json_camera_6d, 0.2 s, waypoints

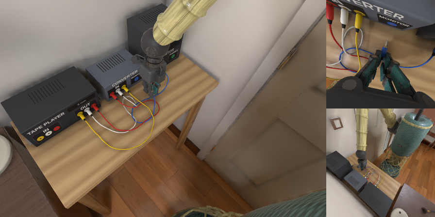R -49 -74 794, -11 53 84, 72 -54 44, 10. Camera 679, 9 -53 -84
{"arm": {"position": [-0.049, -0.074, 0.794], "rotation": [-0.685, -0.654, 0.322, 0.720, -0.539, 0.436], "gripper": 0.010}}

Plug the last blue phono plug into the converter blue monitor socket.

{"arm": {"position": [-0.056, -0.080, 0.797], "rotation": [-0.685, -0.652, 0.325, 0.720, -0.541, 0.434], "gripper": 0.006}}
